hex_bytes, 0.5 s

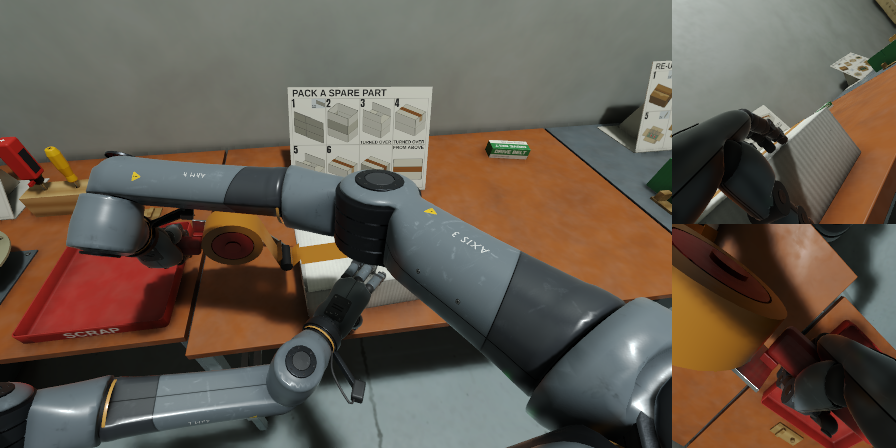R -316 447 422, -19 31 93, 1 95 -31, 0, tips 30 73 98, 26 78 124, 6 31 75, -11 23 73. L 61 541 321, 34 77 55, -38 64 -66, 89, tips 17 6 124, 28 -99 125, 6 -100 125, -17 -99 121. Base. Head -14 46. Camera 1443, 0 72 70, 100 0 0

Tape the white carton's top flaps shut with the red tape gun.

8FD8317E68287EB7DEFFF8008008008008008008008008008008008008008008008008008003A98008008008008008008008027F4800800800801800803800800
